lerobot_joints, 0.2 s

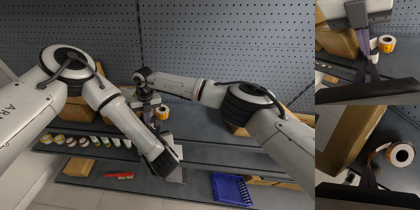R joints 89 -8 -92 57 -90 87 44, 499 88 939, 0 0 -100, 36 -93 0, 0. L joints 103 -3 -128 117 -128 96 150, 462 75 931, 76 30 -57, 36 -93 0, 15. Torso joints 394. Base. Head 5 41. Camera 154 7 1371, 75 6 -66, 8 -100 0
{"right_j1.pos": 88.7, "right_j2.pos": -8.2, "right_j3.pos": -92.3, "right_j4.pos": 56.7, "right_j5.pos": -89.8, "right_j6.pos": 87.3, "right_j7.pos": 43.7, "right_grip.pos": 0, "left_j1.pos": 102.9, "left_j2.pos": -3.2, "left_j3.pos": -128.2, "left_j4.pos": 116.9, "left_j5.pos": -128.5, "left_j6.pos": 95.7, "left_j7.pos": 149.8, "left_grip.pos": 12, "t1.pos": 393.9, "forward.pos": 0.0, "left.pos": 0.0, "turn_left.pos": 0.0, "pan.pos": 4.6, "tilt.pos": 41.2}

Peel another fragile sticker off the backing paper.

{"right_j1.pos": 88.7, "right_j2.pos": -8.2, "right_j3.pos": -92.3, "right_j4.pos": 56.7, "right_j5.pos": -89.8, "right_j6.pos": 87.3, "right_j7.pos": 43.7, "right_grip.pos": 0, "left_j1.pos": 103.5, "left_j2.pos": -2.8, "left_j3.pos": -127.8, "left_j4.pos": 116.9, "left_j5.pos": -128.2, "left_j6.pos": 95.5, "left_j7.pos": 149.1, "left_grip.pos": 12, "t1.pos": 393.9, "forward.pos": 0.0, "left.pos": 0.0, "turn_left.pos": 0.0, "pan.pos": 4.5, "tilt.pos": 41.1}
